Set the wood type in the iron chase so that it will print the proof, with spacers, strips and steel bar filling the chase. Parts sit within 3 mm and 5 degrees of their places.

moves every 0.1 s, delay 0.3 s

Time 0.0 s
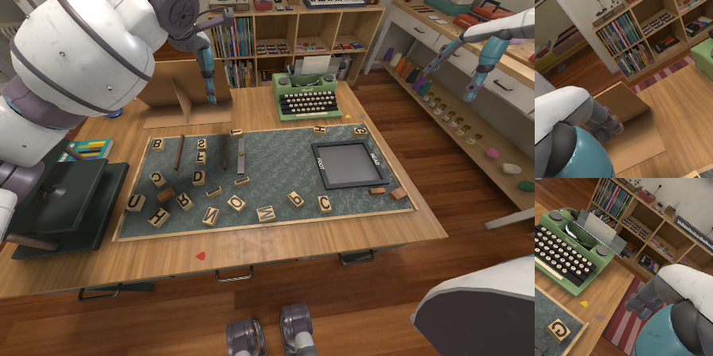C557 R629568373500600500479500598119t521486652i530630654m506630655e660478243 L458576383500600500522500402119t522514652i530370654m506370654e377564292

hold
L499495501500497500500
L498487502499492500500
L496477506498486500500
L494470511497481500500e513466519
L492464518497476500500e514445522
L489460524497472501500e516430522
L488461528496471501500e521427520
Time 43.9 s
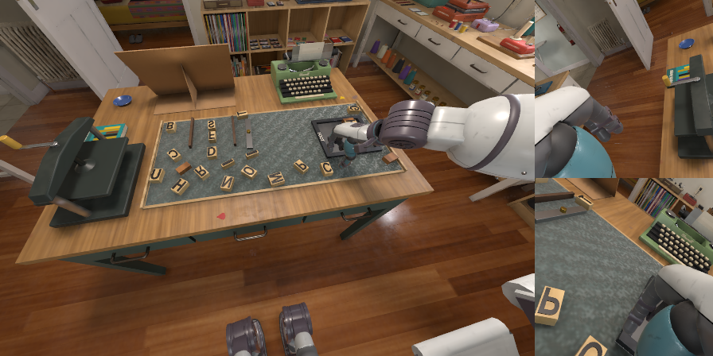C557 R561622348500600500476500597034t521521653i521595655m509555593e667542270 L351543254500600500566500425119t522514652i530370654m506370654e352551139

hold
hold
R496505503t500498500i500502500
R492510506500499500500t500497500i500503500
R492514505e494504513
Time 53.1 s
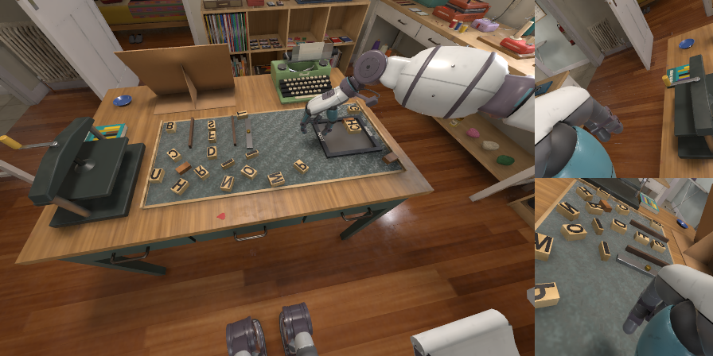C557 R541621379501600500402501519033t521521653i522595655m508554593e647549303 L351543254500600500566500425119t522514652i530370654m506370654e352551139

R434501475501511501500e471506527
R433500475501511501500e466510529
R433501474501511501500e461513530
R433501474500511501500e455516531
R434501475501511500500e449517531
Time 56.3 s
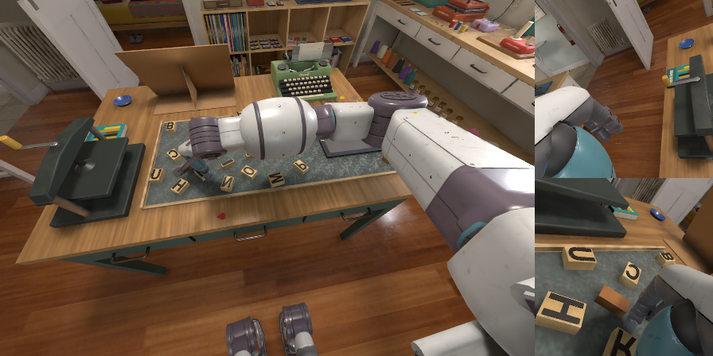C557 R441632344500600500428500570035t522520653i522596655m508554593e576573338 L351543254500600500566500425119t522514652i530370654m506370654e352551139

Rt500503500i501495500
Rt500501500i500499500
Rt500505499i500495499m500500498
Rt501510498i501491498m500499496
Rt501511498i501489498
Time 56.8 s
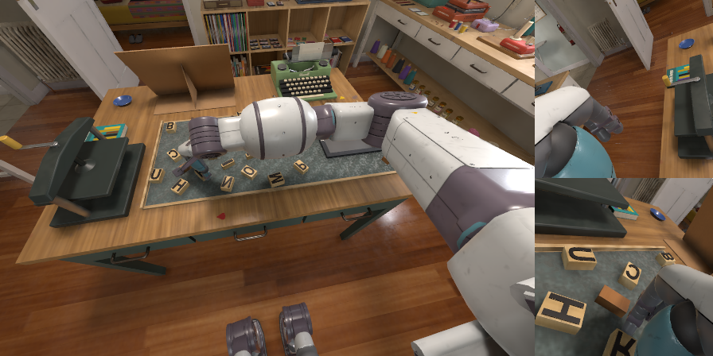C557 R441632344500600500428500569029t521523653i522591655m508554593e576573338 L351543254500600500566500425119t522514652i530370654m506370654e352551139

R500498500t501512498i501488498m500500496
R500495500m500500496
R500488500m500500496
R500480500m500500496
R505477502500499500500
R515481505500497499500m500500496
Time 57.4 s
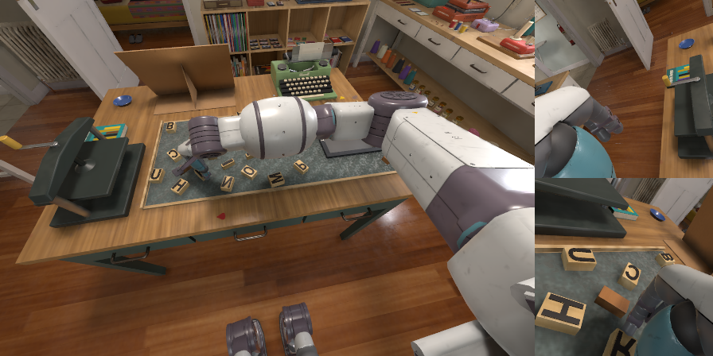C557 R441631344500600500428500569027t522525653i522590654m508554586e576572338 L351543254500600500566500425119t522514652i530370654m506370654e352551139

R529485509500495499500e532482499
R542488512499493500500m500501497e547481494
R554491517499491500500e560482487
R563495520499490500500e568483480
R567497521500489500500m500501499e569481475
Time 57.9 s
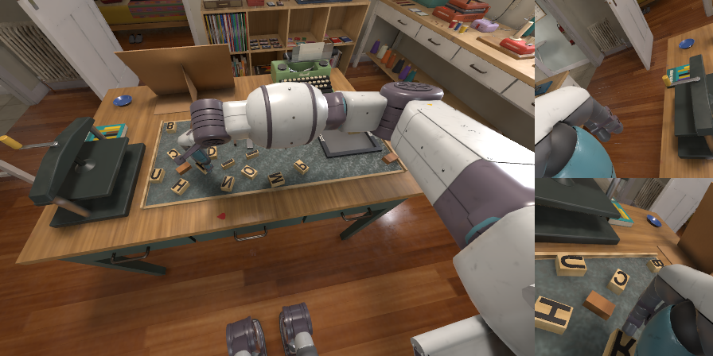C557 R449621346500600501425500566027t522525653i522590654m508554581e588564338 L351543254500600500566500425119t522514652i530370654m506370654e352551139

R569499521499489500500e567481471
R568498521499488500500e563481468
R569499522499489500500e557482466
R569499522499489500500e551483465
R569500522499489500500e547485464
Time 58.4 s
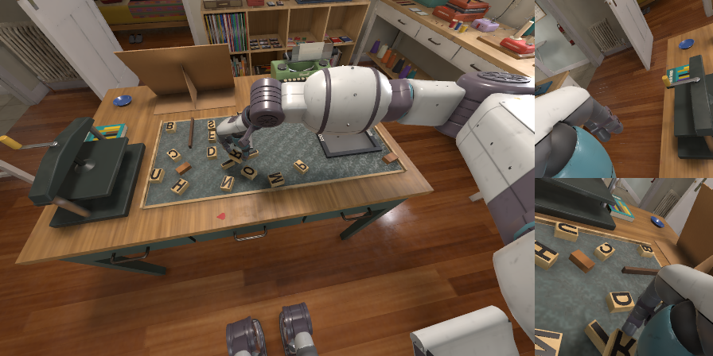C557 R481619355500600501414500551028t522525653i522590654m508555579e620555325 L351543254500600500566500425119t522514652i530370654m506370654e352551139

R569500522499488500500e540487466
R569501522499489500500e535490467
R569501522499489499500e529493470
R568501521499489499500e525495472
R568501522499488499500e520497476
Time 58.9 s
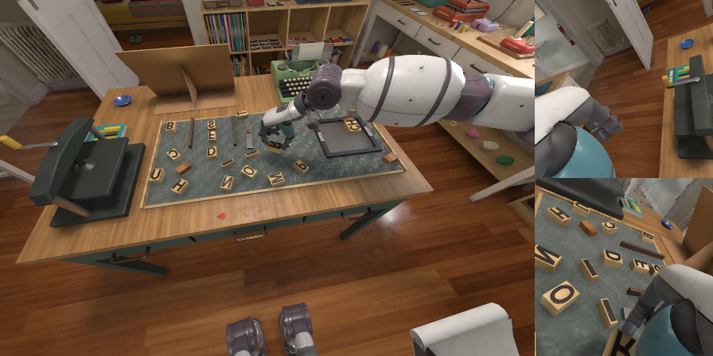C557 R516618366500600501405499532028t522525653i522590654m508556579e643548307 L351543254500600500566500425119t522514652i530370654m506370654e352551139

R569501522499488500500e516496480
R569502522499488500500
R569502522500489499500
R568503522500489499500
R569503522499489499500e502500497
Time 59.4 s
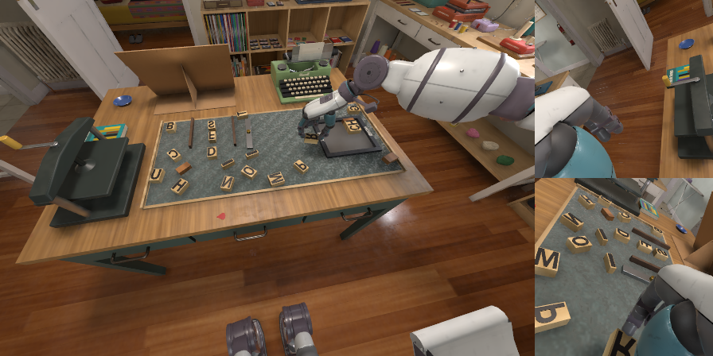C557 R550619376499600500401499513028t522525653i522590654m508556579e653546295 L351543254500600500566500425119t522514652i530370654m506370654e352551139

R566504521499489499500e499498502
R560504519500490499500
R549506515500492499500
R537507512499494498500
R523507508499496498500
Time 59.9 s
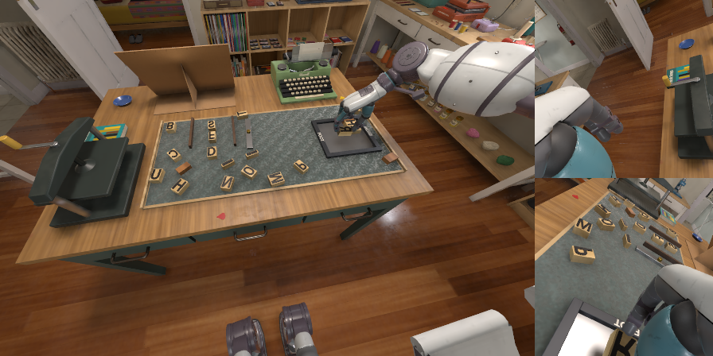C557 R584620386499600501400499494028t522525653i522590654m508556579e655546292 L351543254500600500566500425119t522514652i530370654m506370654e352551139

R510505504
R502502500500499499500
hold
hold
R500504502
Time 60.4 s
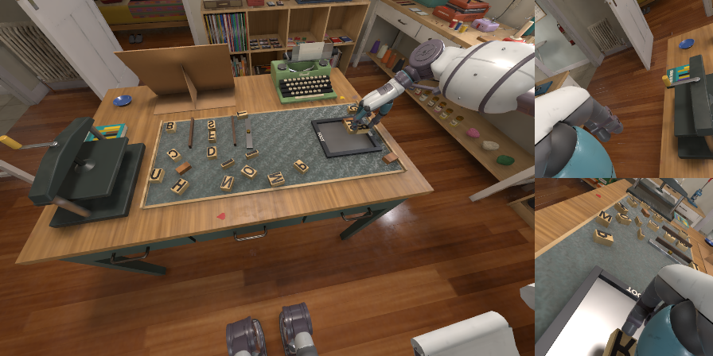C557 R598622390499600500401499486028t522525653i522590654m508556579e654548294 L351543254500600500566500425119t522514652i530370654m506370654e352551139

R499509503
R499514502
R500516501
R500515501
R500513501
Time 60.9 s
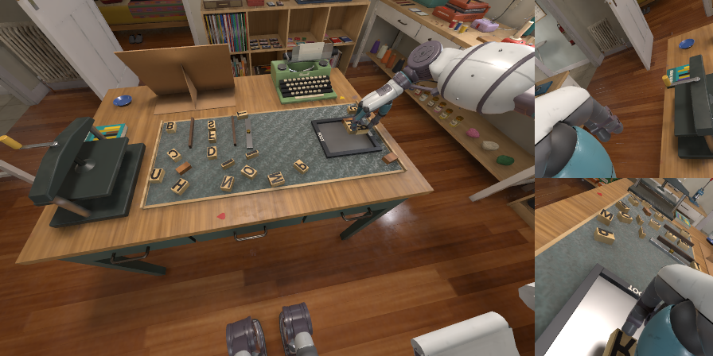C557 R598625391500600500401500486028t522525653i522590654m508556579e653549295 L351543254500600500566500425119t522514652i530370654m506370654e352551139

R499509502
R499505503
R499502502
hold
hold
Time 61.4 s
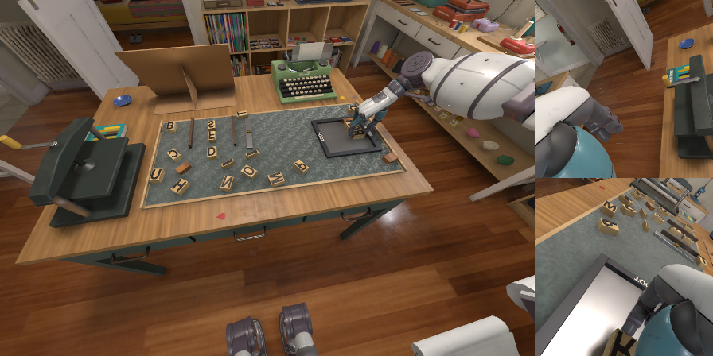C557 R598631392500600500401500486028t522525653i522590654m508556579e651551296 L351543254500600500566500425119t522514652i530370654m506370654e352551139

hold
Rt501506499i501494499
Rt500501500i500499500
Rt500499500i500501500
hold
Rt500499500i500501500
Rt500499500i500501500
Rt500498500i500502500
hold
